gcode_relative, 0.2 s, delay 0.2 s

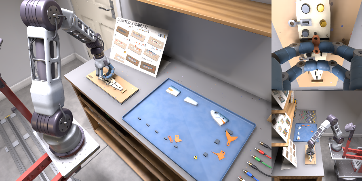R 729 175 45, -1 -20 -98, 100 -1 0, 7, tips 18 -11 131, 18 11 131, -18 6 129, -18 -6 129. Base. Camera 290 -616 806, 44 54 -72, 70 -71 -9

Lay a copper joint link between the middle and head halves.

G91 G1 X0.0 Y0.0 Z0.0 A0.0 B0.0 C-0.3 S0.0
